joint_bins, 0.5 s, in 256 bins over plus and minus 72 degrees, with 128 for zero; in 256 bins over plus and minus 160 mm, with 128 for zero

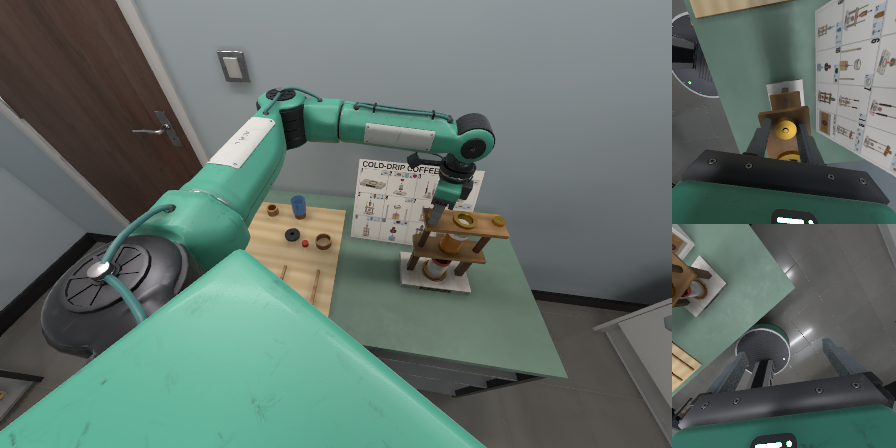R joints 111 64 -97 118 -76 96 -125, 487 -313 1148, 0 0 -100, 0 -100 0, 110. L joints 91 30 -91 96 91 -89 167, 597 100 1040, -1 -1 -100, 98 20 -1, 38. Torso joints 687. Base. Head 38 49. Camera 117 47 1475, 51 41 -76, 62 -78 0

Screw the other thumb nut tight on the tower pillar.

128 128 128 128 128 128 128 255 128 128 128 128 128 128 128 1 128 128 128 128 128 128
